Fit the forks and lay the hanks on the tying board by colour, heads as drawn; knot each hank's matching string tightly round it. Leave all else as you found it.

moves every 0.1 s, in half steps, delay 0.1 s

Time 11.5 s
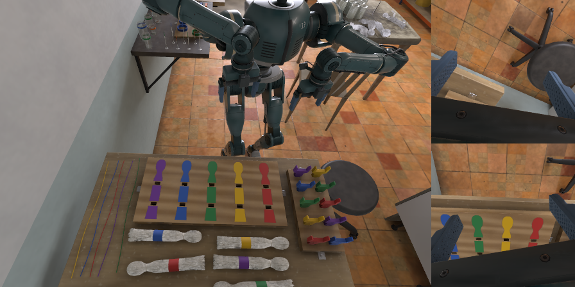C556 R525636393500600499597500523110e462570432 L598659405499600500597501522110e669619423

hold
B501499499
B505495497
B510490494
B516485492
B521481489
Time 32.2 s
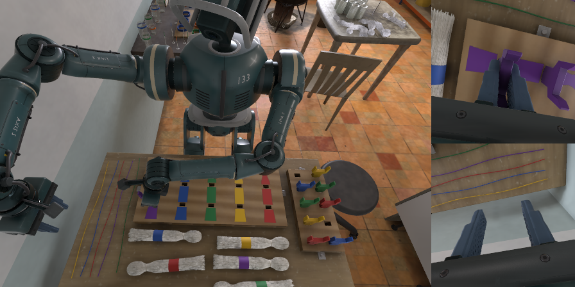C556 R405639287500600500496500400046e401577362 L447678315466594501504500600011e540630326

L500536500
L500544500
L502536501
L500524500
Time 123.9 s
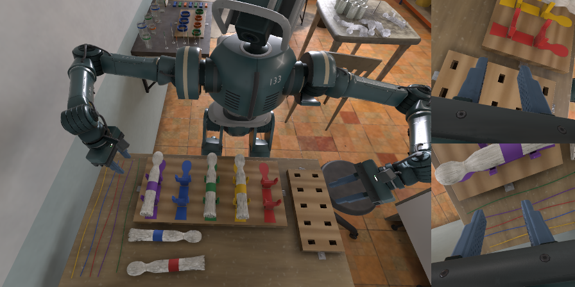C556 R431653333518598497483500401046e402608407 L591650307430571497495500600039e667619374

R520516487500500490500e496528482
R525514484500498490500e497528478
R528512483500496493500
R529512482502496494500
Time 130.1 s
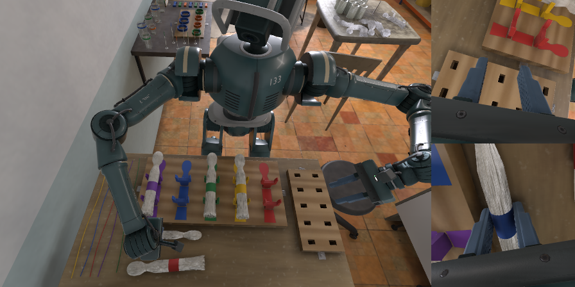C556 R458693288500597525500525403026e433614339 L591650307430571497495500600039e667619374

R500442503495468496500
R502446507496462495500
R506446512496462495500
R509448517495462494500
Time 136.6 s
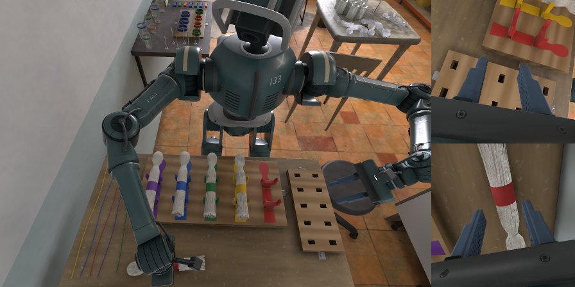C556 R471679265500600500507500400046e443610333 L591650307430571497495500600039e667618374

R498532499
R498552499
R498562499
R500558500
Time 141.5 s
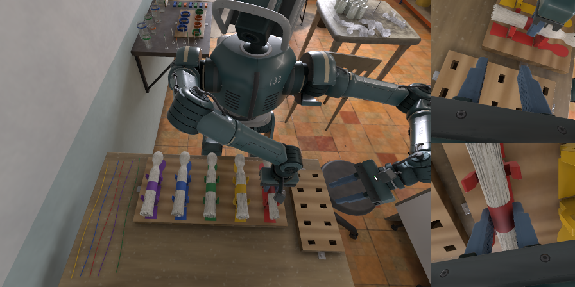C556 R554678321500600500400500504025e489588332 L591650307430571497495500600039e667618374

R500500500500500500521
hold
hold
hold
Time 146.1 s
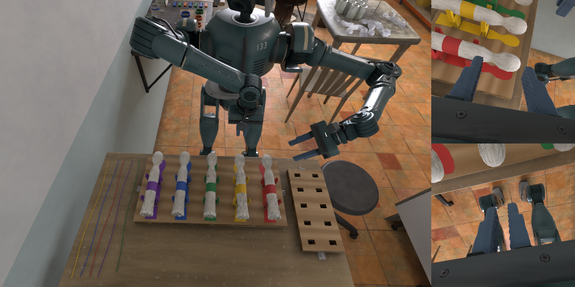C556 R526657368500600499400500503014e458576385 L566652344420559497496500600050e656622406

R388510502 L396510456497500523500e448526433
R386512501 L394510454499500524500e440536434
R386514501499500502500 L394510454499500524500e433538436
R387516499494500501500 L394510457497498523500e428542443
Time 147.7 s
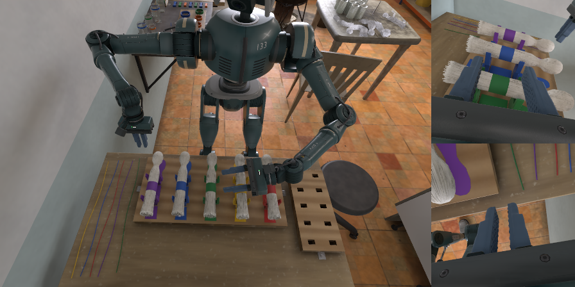C556 R431677367500598479400500504014e397618445 L510657321402521495495500600050e618644376

R446534499493500500500
R470518500
hold
hold
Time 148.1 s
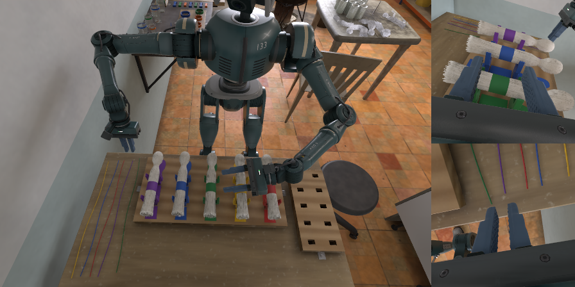C556 R418684367500597474400501504014e397622452 L510657321402521495495500600050e618644376

hold
hold
hold
R502498497
hold
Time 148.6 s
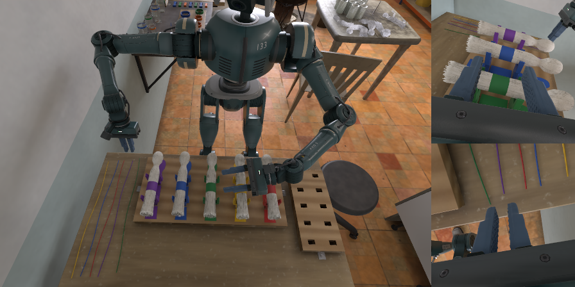C556 R418684367499597474400500504014e397622452 L510657321402521495495500600050e618644376

hold
hold
R498516489512502501500
R497532478523504500500
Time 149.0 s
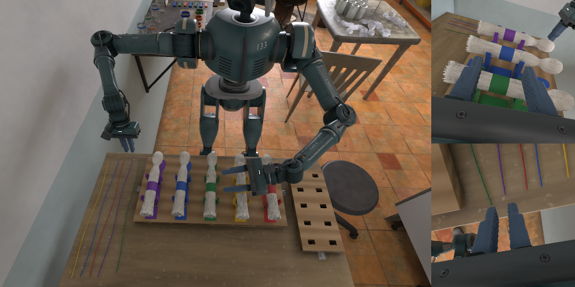C556 R418684366499597474400500504014e397621452 L510657321402521495495500600050e618644376

R496542469531506499500e504468402
R495542471530506497500e512482406
R497538478523502500500e513494427 L500498500
R498532486513502500500
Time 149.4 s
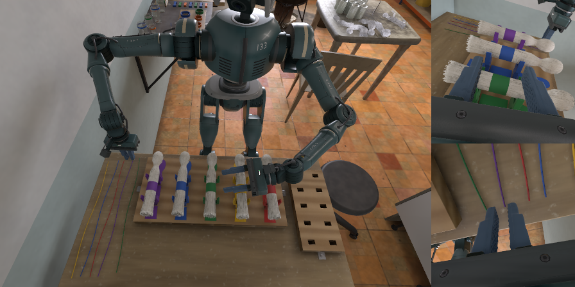C556 R418692361500600494400500508014e398616433 L510657321402521495495500600050e618644376

R500530493506502499500
R500528497
R500518500
R499506502
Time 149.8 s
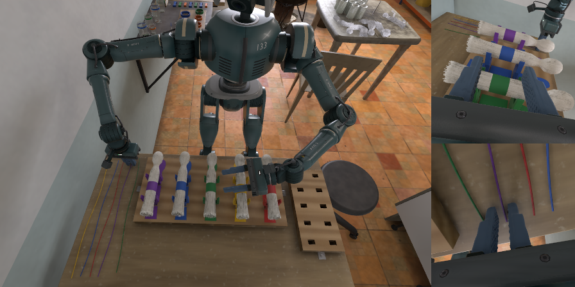C556 R418699359500600500400500509014e400616426 L510657321402521495495500600050e618644376

hold
hold
R499506502502500501486
hold
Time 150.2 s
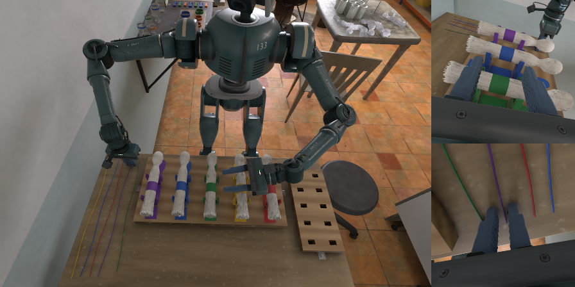C556 R418699359500600500400500509013e400616426 L510657321402521495495500600050e618644376

hold
R494506501500500500500
R493502500 L494500501
R495486494 L474500498
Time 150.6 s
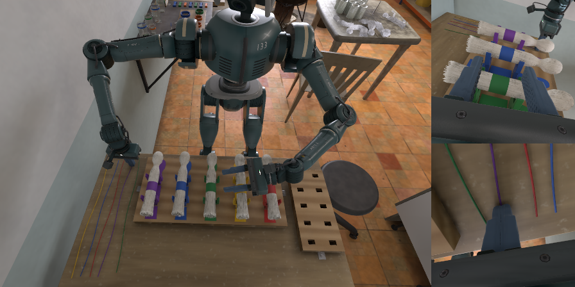C556 R418699359500600500400500508000e400616426 L510657321402521495495500600050e618644376

R495464486 L448500496
R501438483497500498500 L425500496
R501424486492498494500 L417500497
R500412490490498493500 L426500499
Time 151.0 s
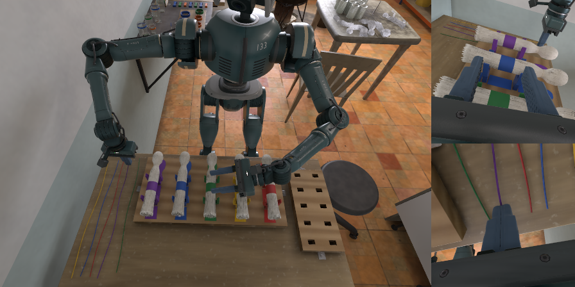C556 R418689356501600498400501508000e400615426 L498657321402521496495500600050e610644373

R500404493490498493500 L446500499
R500398493490500493500 L472500497
R499396494492500494500
R499394494492498494500e500482510
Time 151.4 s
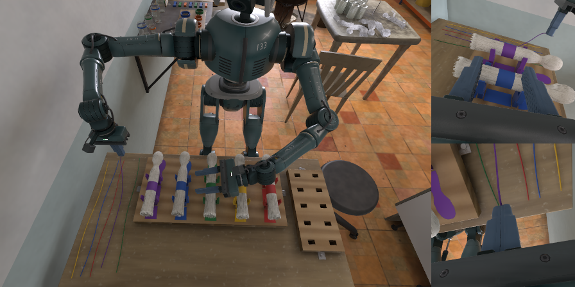C556 R418669354507599491401507507000e398613432 L488657320402521495495500600050e600644371

R499392492490498493500e501480506
R500390490490498493500e502480497
R501390488492498494500e504478491
R504392485492498494500e508470483
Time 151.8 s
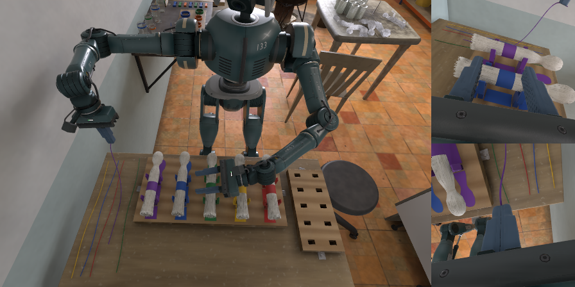C556 R417645353512598484401513505000e398610434 L488657320402521495495500600050e600644371

R507394480490500493500e510466480
R509396474490500493500
R512400471492498494500
R518402466492498494500
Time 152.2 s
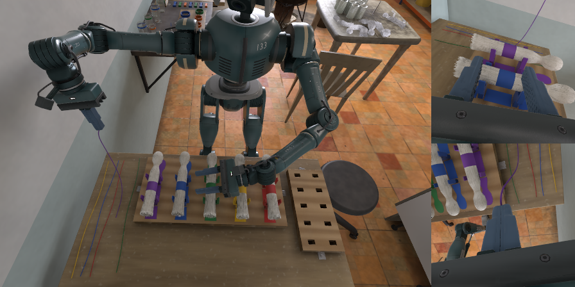C556 R419622349517596478402518503000e401603429 L488657320402521495495500600050e600644371

R525406464489500492500
R531410463489498482500
R534412463488498473500
R540414468487498467500e525466474
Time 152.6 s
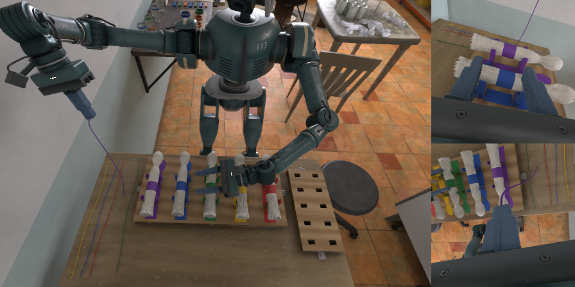C556 R425602341528592471404529500000e406594421 L488657320402521495495500600050e600644371

R547414475487496467500
R552414484487496467500
R557420488487498467500
R560424490487498465500
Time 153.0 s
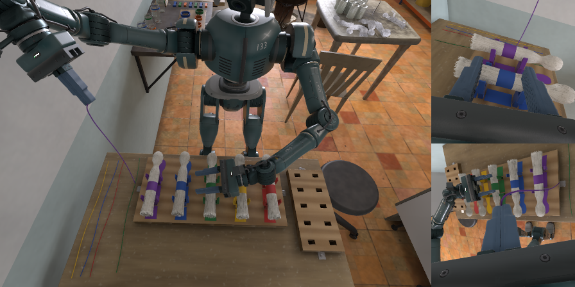C556 R435584336549579464414550494000e411587415 L488657320402521495495500600050e600644371

R563432487488496466500
R565446481494494468500
R568458477503490470500
R569472472509488469500 L500500500
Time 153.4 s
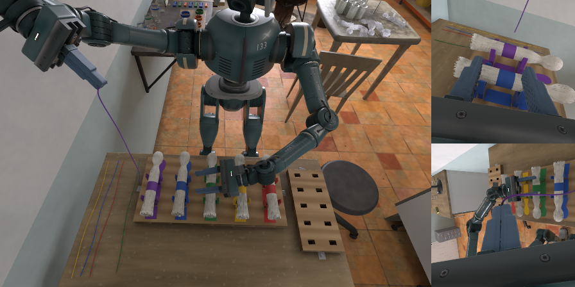C556 R448570333568563462429569487000e414585411 L488657320402521495495500600050e600644371

R569482469510486470500
R570492471512486471500
R573498477512486471500
R576502490512486471500
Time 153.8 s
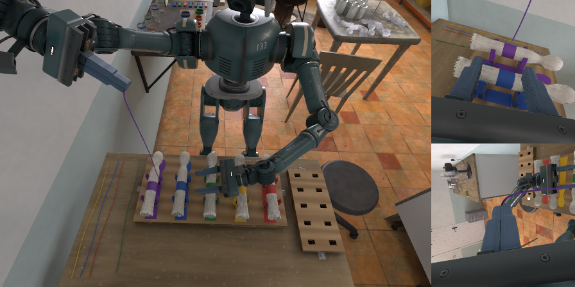C556 R464567327583549475447584487000e422585402 L488657320402521495495500600050e600644371

R576504500510486470500e499524484
R574504501510486470500
R570506501512486471500
R564504499512486471500
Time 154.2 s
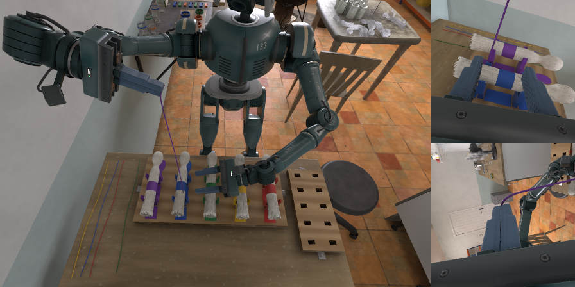C556 R479567327594531487468594490000e423590397 L488657320402521495495500600050e600644371

R555502497512486471500
R544500498511486468500
R537500498512486471500
R528502499510488477500
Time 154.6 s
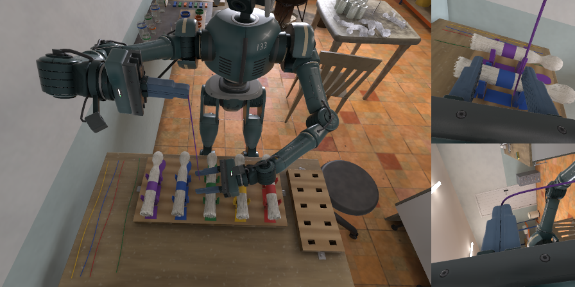C556 R491568326599510499490599497000e425597392 L488657320402521495495500600050e600644371

R520502500505492484500
R510502500503496490500
hold
R500502500
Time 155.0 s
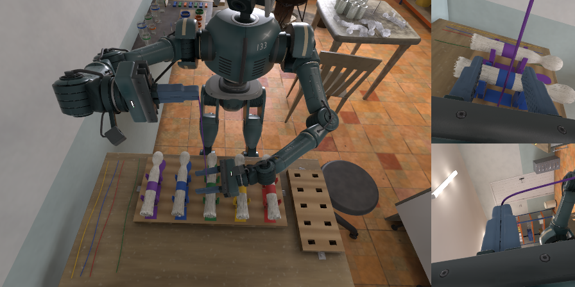C556 R494568326600500505500600500000e426602389 L488657320402521495495500600050e600644371

hold
hold
hold
hold
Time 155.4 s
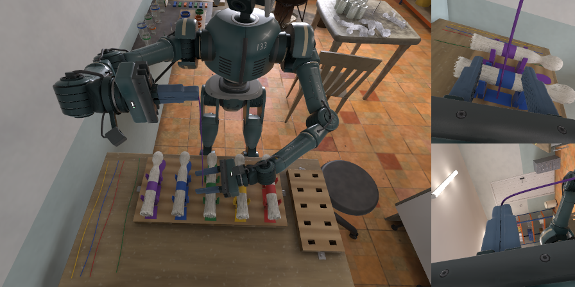C556 R494568326600500505500600500000e426602389 L488657320402521495495500600050e600644371

hold
hold
hold
hold
